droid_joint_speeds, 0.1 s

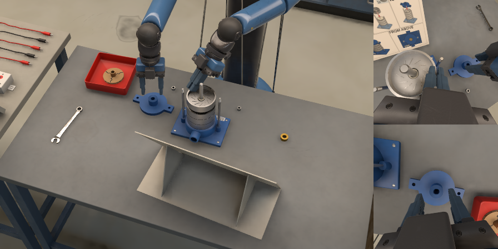R joints -1 -3 88 3 -73 -18, 453 -197 78, 19 6 -98, 31 -95 0, 52. L joints -31 -5 98 4 -54 -5, 476 -39 175, 52 -38 -77, -58 -81 1, 5. Torso joints 845. Base. Camera 1539 325 1426, -57 -21 -79, -32 95 -1

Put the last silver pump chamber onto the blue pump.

[0.00, 0.00, 0.00, 0.00, 0.00, 0.00, 0.45, -0.01, 0.02, -0.10, -0.01, 0.08, 0.01, 1.00, 0.000, 0.000, 0.000, 0.00]
